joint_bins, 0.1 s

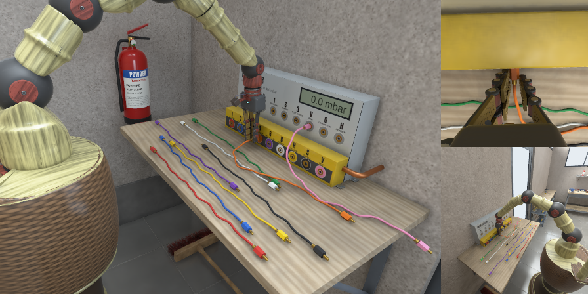R joints 14 40 22 70 0 42 -1, 735 -176 49, 10 -3 -99, -23 -97 0, 16. Torso joints 252. Base. Camera -183 -795 527, 69 58 -43, 66 -75 4

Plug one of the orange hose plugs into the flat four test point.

128 130 126 125 128 130 128 0 128 128 128 128
